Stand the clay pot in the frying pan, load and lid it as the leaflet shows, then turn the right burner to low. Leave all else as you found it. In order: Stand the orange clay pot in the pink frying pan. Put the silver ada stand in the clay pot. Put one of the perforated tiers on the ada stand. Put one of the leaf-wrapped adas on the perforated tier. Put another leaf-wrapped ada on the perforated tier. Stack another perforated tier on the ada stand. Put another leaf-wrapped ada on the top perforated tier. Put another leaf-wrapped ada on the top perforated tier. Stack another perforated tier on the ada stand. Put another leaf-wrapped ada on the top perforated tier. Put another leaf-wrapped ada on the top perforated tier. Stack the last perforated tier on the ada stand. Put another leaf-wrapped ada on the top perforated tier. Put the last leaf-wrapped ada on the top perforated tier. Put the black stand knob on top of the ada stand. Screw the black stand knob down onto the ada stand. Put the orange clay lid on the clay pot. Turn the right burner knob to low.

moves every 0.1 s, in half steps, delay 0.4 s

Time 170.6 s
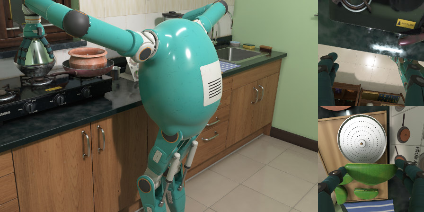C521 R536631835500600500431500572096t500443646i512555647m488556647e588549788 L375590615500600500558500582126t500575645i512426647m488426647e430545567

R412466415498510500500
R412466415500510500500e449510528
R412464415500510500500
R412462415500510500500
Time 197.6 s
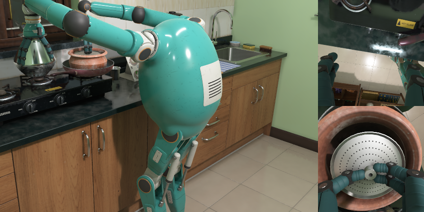C521 R408605714503599489528489405013t500482630i512512631m488511631e472558751 L375590615500600500558500582126t500575645i512426647m488426647e430546567

R500510500
R500510500
R500510500
R500510500
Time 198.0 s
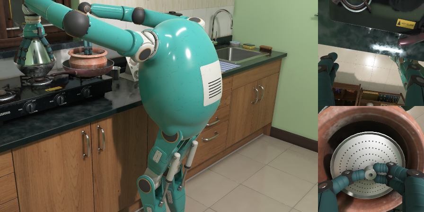C521 R408607714503599489528489405013t500482630i512512631m488511631e472560752 L375590615500600500558500582126t500575645i512426647m488426647e430546567

R500510500
R500510500
R500510500
R502510500
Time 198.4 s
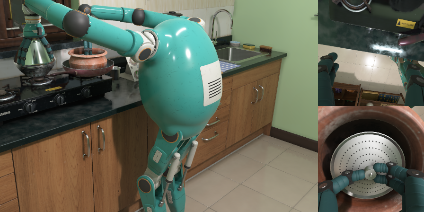C521 R408610714503599489528489405013t500482630i512512631m488511631e472561752 L375590615500600500558500582126t500575645i512426647m488426647e430546567

R502510500
R500510500
R498510500
R500510500
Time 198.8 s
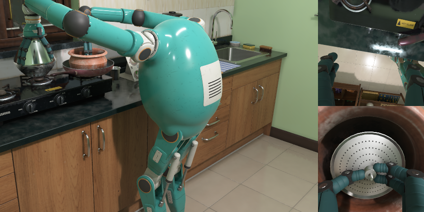C521 R408612714503599489528489405013t500482630i512512631m488511631e472562753 L375590615500600500558500582126t500575645i512426647m488426647e430546567

R500510500
R500510500
R500512500
R500512500
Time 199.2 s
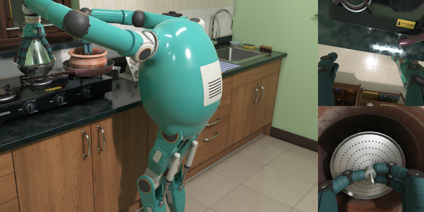C521 R408614714503599489528489405013t500482630i512512631m488511631e472564753 L375590615500600500558500582126t500575645i512426647m488426647e430546567

R500510500e500498500
R500508498
R500508500
R500510500
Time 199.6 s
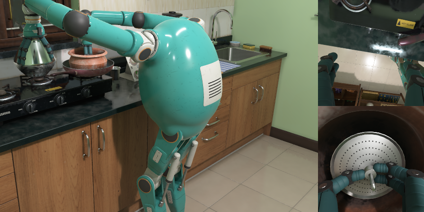C521 R408617714503599489528489405013t500482630i512512631m488511631e472565753 L375590615500600500558500582126t500575645i512426647m488426647e430546567

hold
hold
R500500500500498500500t500513493i500488493m500488493
R500500500500494500500t500505498i500496498m500496498
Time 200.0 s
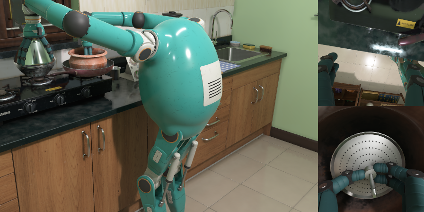C521 R408619714503599489528489405013t500482630i512512631m488511631e472565753 L375590615500600500558500582126t500575645i512426647m488426647e430546567

R500498500500492500500t500499500i500501500m500501500
R500494500t500498500i500502500m500502500
R500466498504502501500t500496500i500504500m500504500
R500434498508508502500t500496500i500505500m500505500
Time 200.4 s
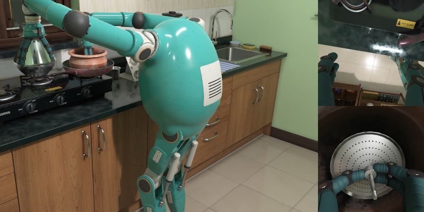C521 R408619714503599489529489405013t500482630i512512631m488511631e472566753 L375590615500600500558500582126t500575645i512426647m488426647e430546567

R500402498512508503500t500489500i500514499m500514499
R507390506514504503500t500485504i500520503m500520503
R536412531512506503500t500483511i500525514m500526514e525440528
R566450562508514502500t500475515i500525515m500526515e547462582
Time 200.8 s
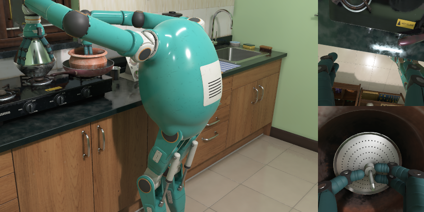C521 R408614713503600491530491405018t500479630i512514632m488514631e472564753 L375590615500600500558500582126t500575645i512426647m488426647e430546567

R588480583502518500500t500473511i500523510m500524510e564486608
R597496589500518500500t500478506i500520504m500520504e576500611
R600502587500518498500t500489501i500514501m500514501e585504605
R598510585498520498500t500495500e590508594
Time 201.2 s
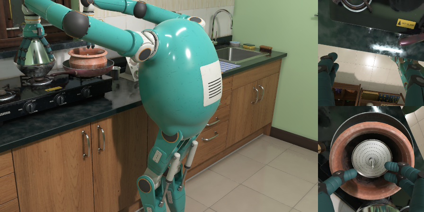C521 R413595718500600500525500403058t500462637i512537640m488537640e474551753 L375590615500600500558500582126t500575645i512426647m488426647e430546567

R598514587498520498500e598510585
R597518589500520498500e604510576
R597528589500518498500e608516567
R598530587498518498500e616518558
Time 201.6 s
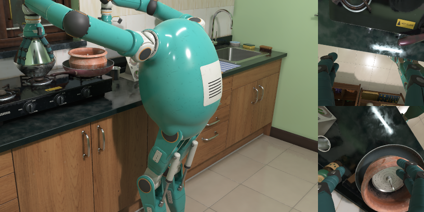C521 R433593736499600500511500401106t500438646i512560647m488561647e490550776 L375590615500600500558500582126t500575645i512426647m488426647e430546567

R596528585498518498500e621512545
R594532584500518498500e622510533
R595530582500518498500e624506521
R596530583500520498500e627502510
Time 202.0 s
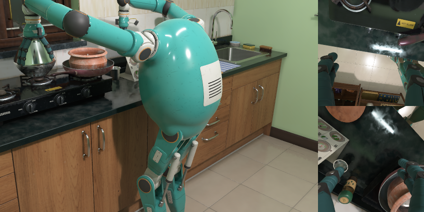C521 R454598755499600500497500400109t500436646i512562647m488562647e513552793 L375590615500600500558500582126t500575645i512426647m488426647e430546567

R596530583500520498500e630496498
R597530581500518500500
R600530577500518500500
R603530574500518498500
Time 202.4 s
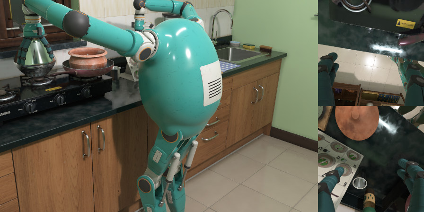C521 R475605773500600500483500401109t500436646i512562647m488562647e540554801 L375590615500600500558500582126t500575645i512426647m488426647e430546567

R605530570500518498500
R606530568500518500500
R609530565500518500500
R609530561500518500500
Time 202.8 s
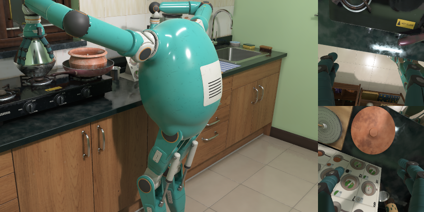C521 R497611791500600500469500405109t500436646i512562647m488562647e568553798 L375590615500600500558500582126t500575645i512426647m488426647e430545567

R612530559500520500500
R612530557500520498500e548478449
R613530556500518498500e538484457
R613530556502518500500e529486463
